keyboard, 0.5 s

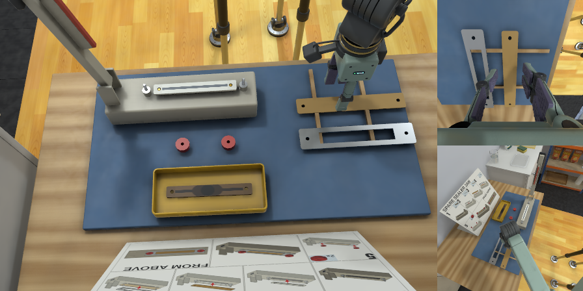R 192 706 431, 0 100 0, -3 0 100, 48. Camera 1580, -5 91 41, 100 6 0

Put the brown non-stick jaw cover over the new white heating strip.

> a1 f34
